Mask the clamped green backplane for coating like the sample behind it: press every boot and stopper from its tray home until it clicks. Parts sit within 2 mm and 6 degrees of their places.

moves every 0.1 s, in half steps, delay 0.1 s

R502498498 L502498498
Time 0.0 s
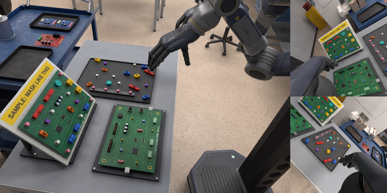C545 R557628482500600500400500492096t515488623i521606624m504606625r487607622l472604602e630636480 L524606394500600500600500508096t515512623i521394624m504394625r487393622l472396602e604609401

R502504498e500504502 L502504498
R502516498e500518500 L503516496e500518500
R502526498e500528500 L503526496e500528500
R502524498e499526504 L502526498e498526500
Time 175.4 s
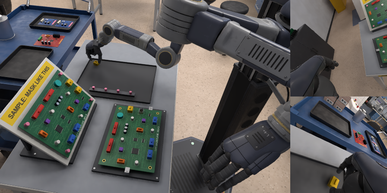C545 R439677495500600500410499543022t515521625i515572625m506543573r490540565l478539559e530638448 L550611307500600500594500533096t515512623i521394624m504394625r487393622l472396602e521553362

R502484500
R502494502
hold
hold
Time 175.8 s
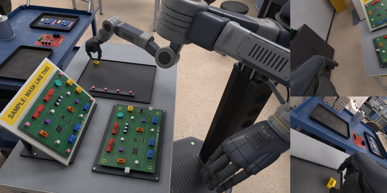C545 R439674495500600500410500543022t515521625i515572625m506543574r490540566l478539559e529638448 L550611307500600500594500533096t515512623i521394624m504394625r487393622l472396602e521553362

R502498500498496500500t500497500i500503500
R502496500500488500500
R502494500500464500500
R504492501500442500500i500501500
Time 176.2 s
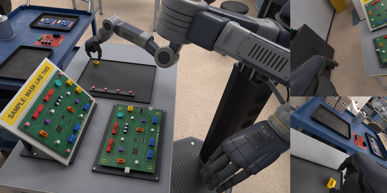C545 R439674495500600500407500536026t515518625i515575626m506543574r490540566l478539559e529638450 L550611307500600500594500533096t515512623i521394624m504394625r487393622l472396602e521553362

R505494503500434500500
R505496505500432500500
R505500503498430502500e459484532
R504504503498430502500
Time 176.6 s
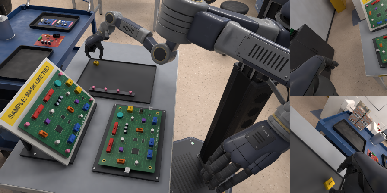C545 R439673496500600500401500487026t515518625i515575626m506543574r490540566l478539559e523636457 L550611307500600500594500533096t515512623i521394624m504394625r487393622l472396602e521553362

R502506500500430500500
R504506501500430500500
R504506501500432500500
R502506502500436500500
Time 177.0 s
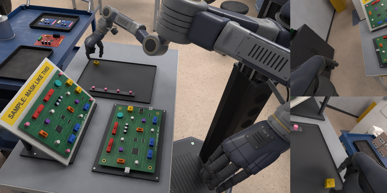C545 R440675496500600499421500439026t515518625i515575626m506543574r490540566l478539559e514631467 L550611307500600500594500533096t515512623i521394624m504394625r487393622l472396602e521553362

R502504500500450500500
R504502501500468502500
R504502499500482502500
R502500498500492500500
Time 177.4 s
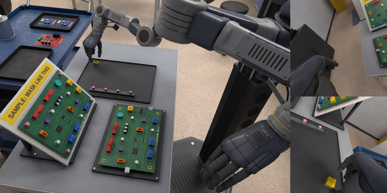C545 R440676496500600500444500417026t515518625i515575626m506543574r490540566l478539559e510628473 L550611307500600500594500533096t515512623i521394624m504394625r487393622l472396602e521553362

hold
hold
R502518500500498500500t500505500i500495500
R502534500500496500500t500513500i500488500
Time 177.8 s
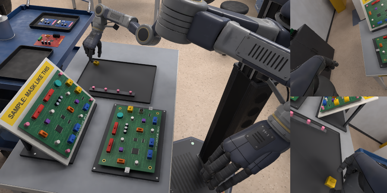C545 R440676496500600500447500415026t515518625i515575626m506543574r490540566l478539559e509627473 L550611307500600500594500533096t515512623i521394624m504394625r487393622l472396602e521553362

R502530500t500513500i500487500
R502518498t500503500i500496500
R502508498t500501499i500498499m500500499r500500499
R502502498t500502499i500497499l501500499
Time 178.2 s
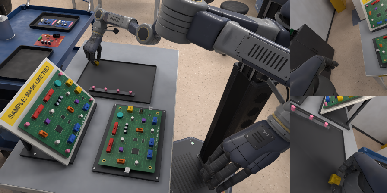C545 R440683496501600500448500414011t515528625i515565626m507543574r490540566l478539559e509627475 L550611307500600500594500533096t515512623i521394624m504394625r487393622l472396602e521553362

hold
Ri500498500m500500499r500500499
hold
hold
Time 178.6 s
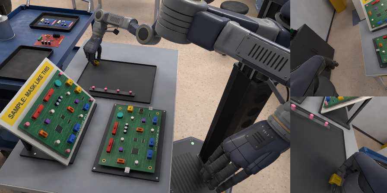C545 R440683496500600500448500414009t515529624i515563625m507543573r490540565l479539559e509627475 L550611307500600500594500533096t515512623i521394624m504394625r487393622l472396602e521553362

hold
hold
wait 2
R502492500
R502484498
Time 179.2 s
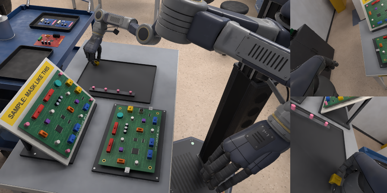C545 R440683496500600500448500414009t515529624i515563625m507543573r490540565l479539558e509627475 L550611307500600500594500533096t515512623i521394624m504394625r487393622l472396602e521553362

R505468495502502502500
R511456488502508502500
R531456457500518500500e532528445
R552462429500530498500e561546423
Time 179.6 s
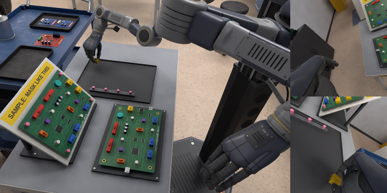C545 R441676494499600500444500417009t515529624i515563625m507543573r490540565l479539558e513630468 L550611307500600500594500533096t515512623i521394624m504394625r487393622l472396602e521553362

R568474410500536498500
R576486397498540500500
R579492394498542500500
R579494394500542500500
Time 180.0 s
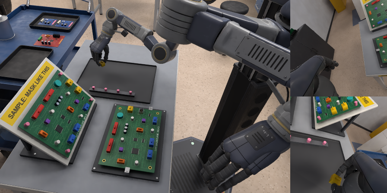C545 R455671474500600500424500435009t515529624i515563625m507543573r490540565l479539558e540643456 L550611307500600500594500533096t515512623i521394624m504394625r487393622l472396602e521553362

R577494395500540500500
R577494395498540500500
R577494395498540500500
R577494393498542500500
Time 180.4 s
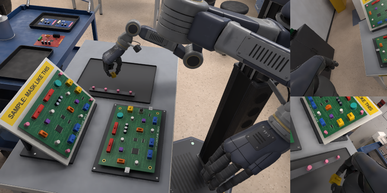C545 R472669451500600502408501461009t515529624i515563625m507543573r490540565l479539558e568646472 L550611307500600500594500533096t515512623i521394624m504394625r487393622l472396602e521553362

R576494391496542499500
R575494393496542499500
R575492395498542500500t501501500
R577492395500542500500
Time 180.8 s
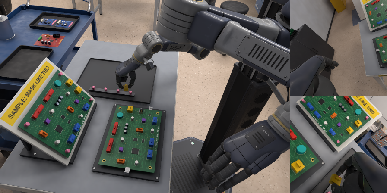C545 R488668427500600500400500491009t515529624i515563625m507543573r490540565l479539558e567645479 L550611307500600500594500533096t515512623i521394624m504394625r487393622l472396602e521553362

R566500408500534500500
R552510429500524500500
R534520456498514498500
R517526479498506498500
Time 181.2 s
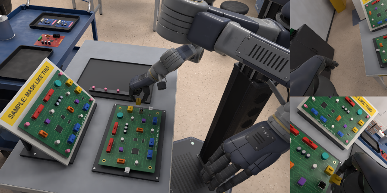C545 R501669408499600500401499513009t515529624i515563625m507543573r490540565l479539558e561646471 L550612307500600500594500533096t515512623i521394624m504394625r487393622l472396602e521553362

R505520495t499502500
R502508500
hold
R502500502
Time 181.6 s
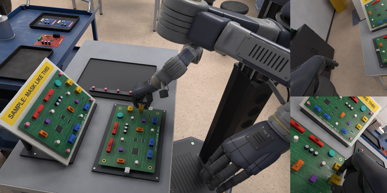C545 R502673407500600500401500514009t515529625i515563625m507543573r490540565l479539558e561646471 L550611307500600500594500533096t515512623i521394624m504394625r487393622l472396602e521553362

hold
Rt501502500
hold
R501498504
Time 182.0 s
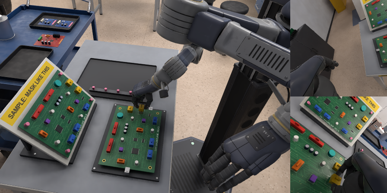C545 R502673407500600500401500514009t515529625i515563625m507543573r490540565l479539558e561646471 L550611307500600500594500533096t515512623i521394624m504394625r487393622l472396602e521553362

hold
R502500502
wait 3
R502500502
R502506502
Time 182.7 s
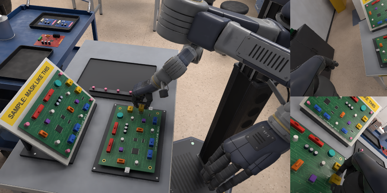C545 R502673407500600500401500514009t515529625i515563625m507543573r490540565l479539558e561646471 L550611307500600500594500533096t515512623i521394624m504394625r487393622l472396602e521553362

R500512500
R500512500
R502510502
R502510502
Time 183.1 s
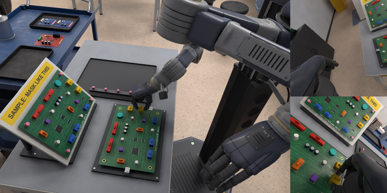C545 R502675407500600500401500514009t515529625i515563625m507543573r490540565l479539558e561646472 L550611307500600500594500533096t515512623i521394624m504394625r487393622l472396602e521553362

R502508502
hold
hold
R502498500
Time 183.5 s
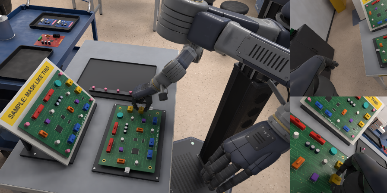C545 R502677407500600500401500514009t515529625i515563625m507543573r490540565l479539558e562646472 L550611307500600500594500533096t515512623i521394624m504394625r487393622l472396602e521553362

hold
hold
hold
R502504502t499501500i500499500
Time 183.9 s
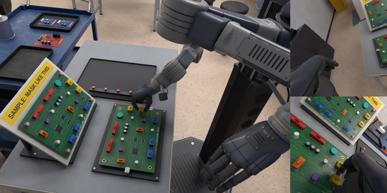C545 R502676407500600500401500514009t515529625i515563625m507543573r490540565l479539558e562646472 L550611307500600500594500533096t515512623i521394624m504394625r487393622l472396602e521553362

R502508502t501500500i500499500
Rt500498500i500501500
R502498500t500497500i500503500
R502482500t500496500i500505500
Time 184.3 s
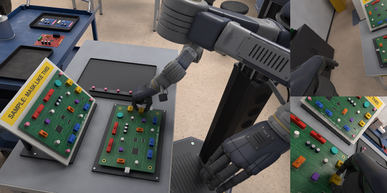C545 R502678407500600500401500514011t515528625i515564626m507543573r490540565l479539558e562646473 L550611307500600500594500533096t515512623i521394624m504394625r487393622l472396602e521553362

R502468500t500496500i500505500
R504468501m500500501r500500501l500500501
R510478502
R524488501t500500499
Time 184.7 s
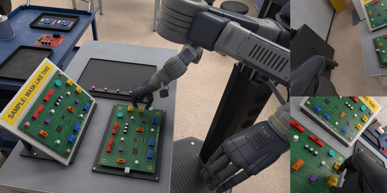C545 R503672407500600500401500514017t515524625i515569626m507543573r490540565l479539559e561646471 L550612307500600500594500533096t515512623i521394624m504394625r487393622l472396602e521553362

R537498499
R529508500
R512516500m500500501
R504520501
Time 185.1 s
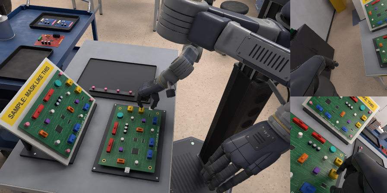C545 R508672407499600500401500514017t515524624i515569625m507543574r490540566l479539559e561646473 L550611307500600500594500533096t515512623i521394624m504394625r487393622l472396602e521553362

R504524501
R504524503502500498500
R504520503503500496500
R504506503
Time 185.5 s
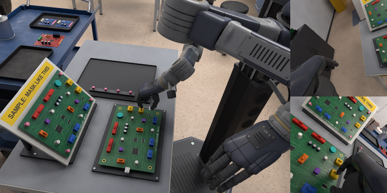C545 R508673407497600499401497515017t515524624i515568625m507543574r490540566l479539559e561646473 L550611307500600500594500533096t515512623i521394624m504394625r487393622l472396602e521553362

R504490503
R502478502
R502470502
R504478503
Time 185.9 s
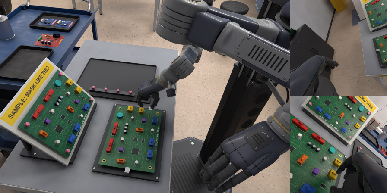C545 R508670407499600500401499515018t515524624i515570626m507543574r490540566l479539559e561647472 L549612307500600500594500533096t515512623i521394624m504394625r487393622l472396602e521553362

R502488500
hold
hold
hold
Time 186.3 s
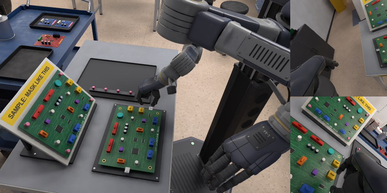C545 R508668407500600500401500515018t515524624i515570626m507543574r490540566l479539559e561646471 L550611307500600500594500533096t515512623i521394624m504394625r487393622l472396602e521553362

Ri500502500
Rt500492502i501511502m499501511
Rt500479502i502522501m498513533
Rt500470500i505527500m497537547
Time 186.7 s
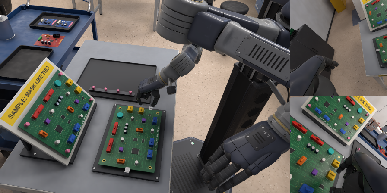C545 R508668406500600500401500515033t515515626i516581627m506544589r490540566l479539559e561646471 L550611307500600500594500533096t515512623i521394624m504394625r487393622l472396602e521553362

Rt500473497i506524497m500554537
Ri506514497
Ri504506498m502528502
Rt500497499m501514499
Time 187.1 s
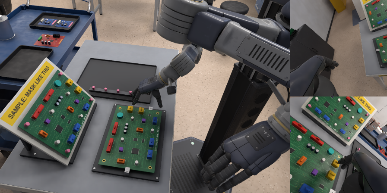C545 R508668406500600500401500515096t515489623i523602625m505599626r490540566l479539559e561646471 L550611307500600500594500533096t515512623i521394624m504394625r487393622l472396602e521553362

hold
hold
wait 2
R498500508500498500500t500512501i500495500m500493500
R495500515500496500500t500517501i500490500m500488500
